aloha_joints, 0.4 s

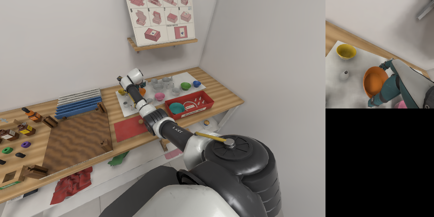R joints 52 4 51 -17 -70 33, 685 -331 68, 0 0 -100, 82 -57 0, 95, tips 15 -8 124, 24 103 125, 6 102 125, -9 40 62, -21 40 55. Torso joints 359. Base. Camera 70 -54 608, 51 -43 -75, -63 -78 2
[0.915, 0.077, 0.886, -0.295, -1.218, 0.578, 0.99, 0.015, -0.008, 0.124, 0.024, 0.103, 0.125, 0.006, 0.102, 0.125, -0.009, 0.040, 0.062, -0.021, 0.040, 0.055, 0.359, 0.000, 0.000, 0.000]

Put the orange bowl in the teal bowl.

[0.776, 0.144, 1.311, -0.251, -1.516, 0.555, 0.83, 0.016, 0.002, 0.126, 0.023, 0.097, 0.126, 0.006, 0.099, 0.126, -0.010, 0.040, 0.058, -0.021, 0.040, 0.053, 0.359, 0.000, 0.000, 0.000]
